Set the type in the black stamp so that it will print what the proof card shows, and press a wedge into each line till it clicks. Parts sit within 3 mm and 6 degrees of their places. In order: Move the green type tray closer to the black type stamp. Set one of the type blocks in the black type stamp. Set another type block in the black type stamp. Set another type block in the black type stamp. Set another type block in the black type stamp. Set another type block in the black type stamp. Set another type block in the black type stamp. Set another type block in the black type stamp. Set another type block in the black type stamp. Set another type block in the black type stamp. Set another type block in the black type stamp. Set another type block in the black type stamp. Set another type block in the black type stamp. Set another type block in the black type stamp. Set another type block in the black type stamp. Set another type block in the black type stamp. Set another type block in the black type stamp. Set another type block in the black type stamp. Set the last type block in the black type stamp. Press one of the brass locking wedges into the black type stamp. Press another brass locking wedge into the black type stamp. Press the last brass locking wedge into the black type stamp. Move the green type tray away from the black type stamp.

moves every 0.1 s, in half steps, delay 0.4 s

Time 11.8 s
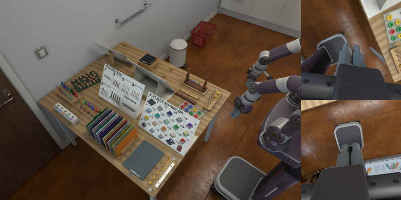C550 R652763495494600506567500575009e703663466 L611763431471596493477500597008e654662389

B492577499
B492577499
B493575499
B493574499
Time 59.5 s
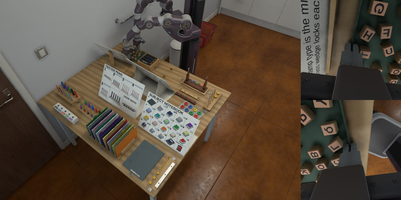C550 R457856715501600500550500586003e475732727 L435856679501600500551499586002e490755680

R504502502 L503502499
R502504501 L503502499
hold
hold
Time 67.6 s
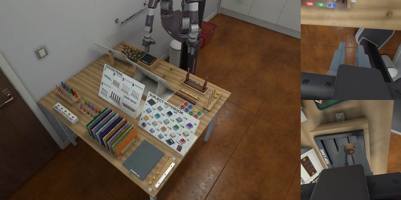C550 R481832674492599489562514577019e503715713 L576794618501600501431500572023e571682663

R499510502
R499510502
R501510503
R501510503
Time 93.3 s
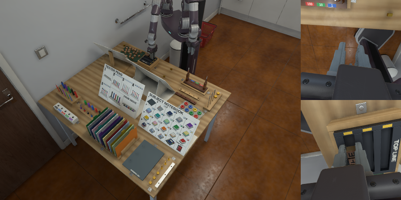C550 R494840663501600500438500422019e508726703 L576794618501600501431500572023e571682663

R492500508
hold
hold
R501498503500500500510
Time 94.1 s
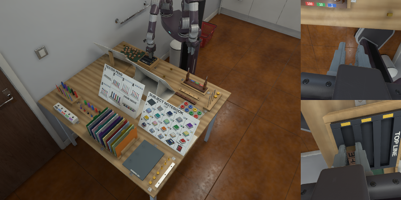C550 R491840666500600500438500422019e506725704 L576794619501600501431500572023e571683663

R502484501
R501462503
R484454512500504500500
R455462528500512500497
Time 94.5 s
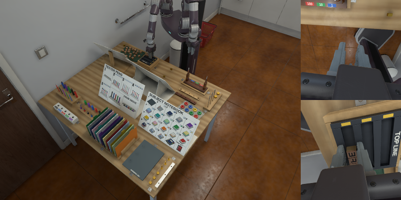C550 R491840666500600500438500422025e506725704 L576794619501600501431500572023e571683663

R425482546500520500500
R402500557500526500500
R388510566500530500500
R387514568502532501500
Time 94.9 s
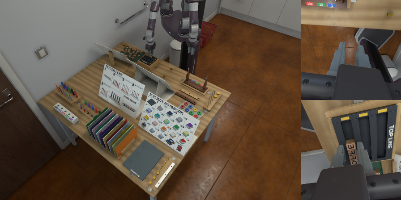C550 R490834666500600500437500422025e506721706 L576794618501600501431500572023e571683663

R387518568502532501500
R389520569501532503500
R389522569499532502500
R389522567499532502500
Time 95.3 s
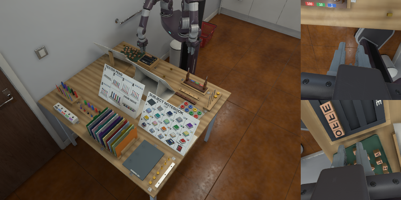C550 R472833677501600499425500434022e495720713 L576793619501600501431500572023e571683663

R388522566501532503500
R392522566501532503500
R412524555501526503500
R443524536499516502500
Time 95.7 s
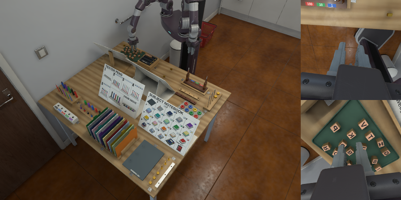C550 R446837692501600500410501455022e481725721 L576794618501600501431500572023e571683663

R470518519499508502500
R490508507501504503500
hold
R502498501
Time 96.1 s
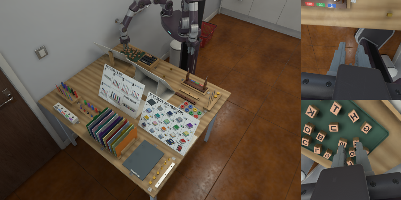C550 R426843704501600500403501474022e469734729 L576793619501600501431500572023e571683662

hold
R501508503
R501524503500498500500
R501534503
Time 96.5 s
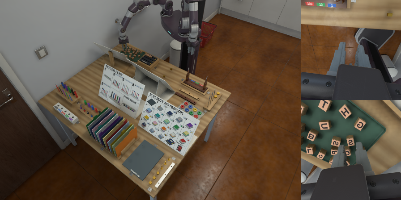C550 R424844705500600500403500477022e467737730 L576794619501600501431500572023e571683663

R501534503
R504528502
R502522501
R501514503
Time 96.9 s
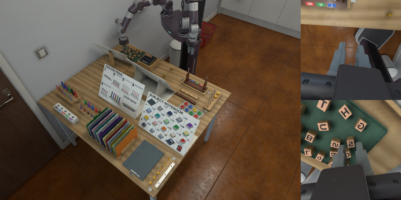C550 R424847706500600500403500476022e466739730 L576793619501600501431500572023e571683663

R501506503500500500487
hold
hold
hold
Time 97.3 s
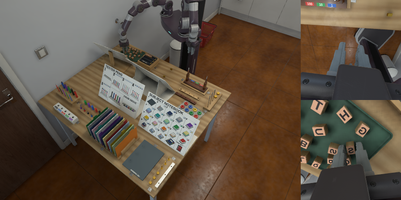C550 R424853705500600500403500476022e465744729 L576793619501600501431500572023e571683663

hold
R501490503
R501476503497500501504
R501460503
R502450501500500500500
R511444494501504498500
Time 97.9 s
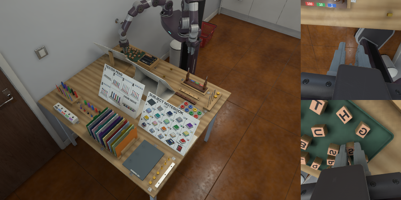C550 R424854706500600501403500476015e465745729 L576794619501600501431500572023e571683663

R524446480500512500500
R546454459497526501500
R568466436495538502500
R582472425493544501500
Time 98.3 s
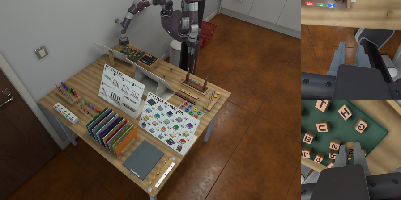C550 R424847706499600499403499476015e466739730 L576793619501600501431500572023e571683663

R585474422493546501500
R585476422493546501500
R583476421491546500500
R583478421490546498500
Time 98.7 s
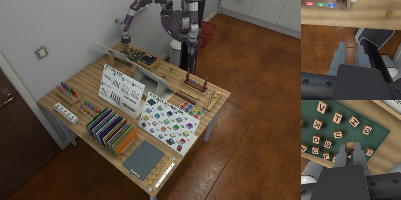C550 R432838697498600498400497493015e473729726 L576793619501600501431500572023e571683663

R586478420490546498500
R584488424492544499500
R578498427492542499500
R559512445492532499500
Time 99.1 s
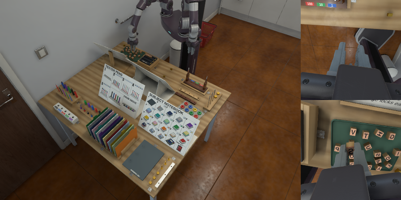C550 R447833683494600495402496521015e485723718 L576794618501600501431500572023e571683663

R533524469494518499500
R513524490496508498500
hold
hold
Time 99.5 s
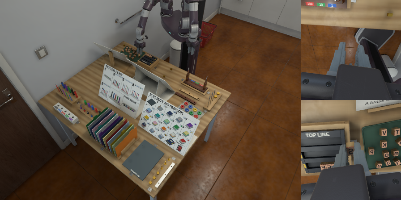C550 R466830665492599491416498555015e496722710 L576794618501600501431500572023e571683663

hold
R502498501
R502502501
R501506503
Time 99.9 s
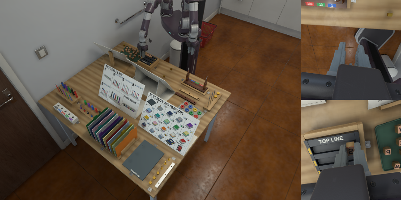C550 R470834660492599489422500562015e498725707 L576794619501600501431500572023e571682663

R500510504
R500510504
R500510504
R501508503
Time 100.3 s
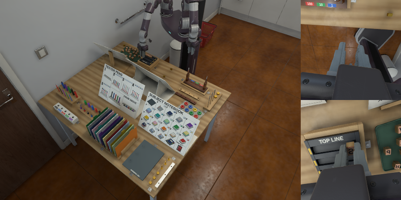C550 R470834660492599489422500562015e498725707 L576794618501600501431500572023e571683663

R503504503
R504502506
R502502505503500499500
R501504503510500493500
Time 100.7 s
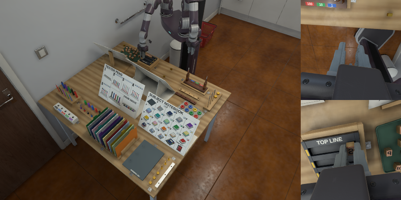C550 R470837661492599489421500562015e497727707 L576794619501600501431500572023e571683663

R502506501513500490500
R502506501512500488500
R499506502511500490500
R496504505
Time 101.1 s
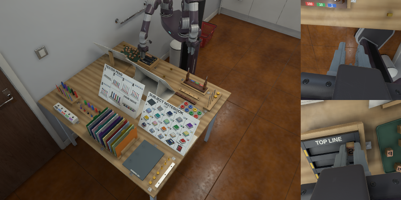C550 R471838661492599490421500562015e497728706 L576794619501600501431500572023e571683663

R495500507
R498498505
hold
hold
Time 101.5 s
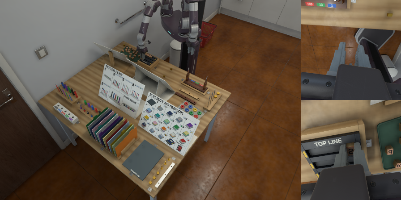C550 R470839661500600499422500562015e495733704 L576794618501600501431500572023e571683663

R501498503500500500510
R501498503500500500506
hold
hold
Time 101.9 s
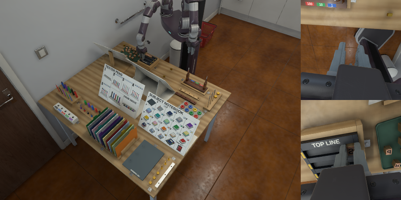C550 R470840661500600500422500562015e495733704 L576794619501600501431500572023e571683663

R501492503
R501470503
R498454510500506500500
R488458536500526500500
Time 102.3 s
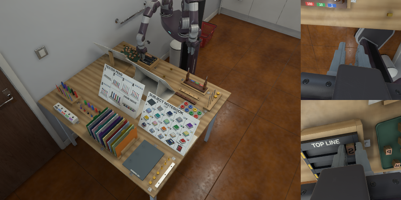C550 R470840661500600500422500562021e495733704 L576794619501600501431500572023e571683663

R478478569500548500504
R470500598500568500500
R462514615500582500500
R462526621501588498500
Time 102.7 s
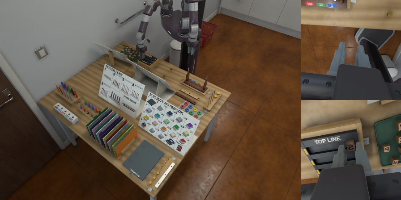C550 R469835662500600500422500563021e495729705 L576794618501600501431500572023e571683663

R462530621503590499500
R463532617502586501500
R468532602502576501500
R477532573502554501500
